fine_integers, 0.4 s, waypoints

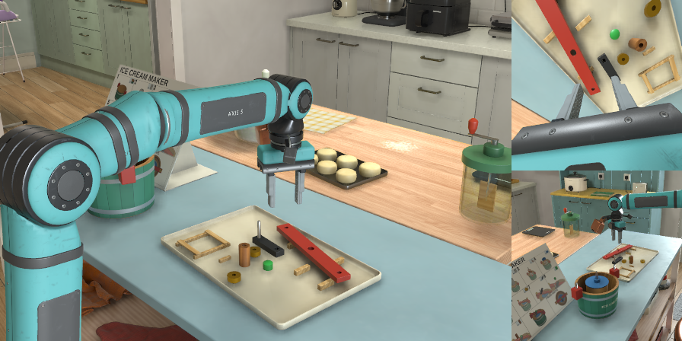R 686 -34 129, 0 1 -100, -78 62 1, 49. Camera -324 -693 691, 75 54 -38, 58 -81 -1
68552,-3399,12915,-13637,28277,176,4885

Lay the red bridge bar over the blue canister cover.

69042,-9827,6261,-16205,26872,29,4885
